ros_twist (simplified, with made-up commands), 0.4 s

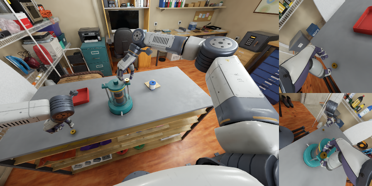R 584 -69 232, 0 -1 -100, -28 96 -1, 32, tips 15 24 124, 24 71 125, 6 71 125, -10 41 63, -22 40 57. L 448 300 87, 0 0 -100, -26 -97 0, 40, tips 15 -19 124, 23 -74 125, 6 -75 125, -10 -40 66, -21 -39 60. Base. Camera 128 -22 568, 68 -18 -71, -26 -97 0

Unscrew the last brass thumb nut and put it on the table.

right_twist: {linear: {x: -0.001, y: 0.000, z: 0.001}, angular: {x: 0.01, y: 0.00, z: -1.76}}
right_gripper: {position: 0.032}
right_thumb: {thumb_x: 0.000, thumb_y: 0.000, thumb_z: 0.000}
right_index: {index_x: 0.000, index_y: 0.000, index_z: 0.000}
right_middle: {middle_x: 0.000, middle_y: 0.000, middle_z: 0.000}
right_ring: {ring_x: 0.000, ring_y: 0.001, ring_z: 0.006}
right_little: {little_x: -0.001, little_y: 0.000, little_z: 0.003}
left_twist: {linear: {x: 0.000, y: 0.000, z: 0.000}, angular: {x: 0.00, y: 0.00, z: 0.00}}
left_gripper: {position: 0.041}
left_thumb: {thumb_x: 0.000, thumb_y: 0.000, thumb_z: 0.000}
left_index: {index_x: 0.000, index_y: 0.000, index_z: 0.000}
left_middle: {middle_x: 0.000, middle_y: 0.000, middle_z: 0.000}
left_ring: {ring_x: 0.000, ring_y: 0.000, ring_z: 0.000}
left_little: {little_x: 0.000, little_y: 0.000, little_z: 0.000}
cmd_vel: {linear: {x: 0.000, y: 0.000}, angular: {z: 0.000}}
